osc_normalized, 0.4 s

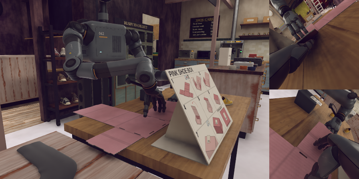R 562 -66 835, 1 -4 -100, -22 97 -4, 96, tips 17 -13 122, 29 106 123, 6 107 126, -18 107 121. L 538 140 775, 4 -20 -98, -24 95 -21, 28, tips 58 -103 74, 33 -141 99, 6 -156 98, -22 -144 97. Base. Camera 1129 -695 1119, -73 66 -20, 67 74 1

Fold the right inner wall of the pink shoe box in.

[-0.016, 0.067, 0.023, 0.000, 0.000, 0.000, -1.00, 0.000, 0.000, 0.000, 0.000, 0.000, 0.000, 0.000, 0.000, 0.000, 0.000, 0.000, 0.000, 0.013, -0.051, 0.005, 0.000, 0.000, 0.000, 0.49, 0.000, 0.000, 0.000, -0.004, 0.004, 0.009, 0.000, 0.024, 0.034, 0.000, 0.000, 0.000, 0.000, 0.000, 0.000]
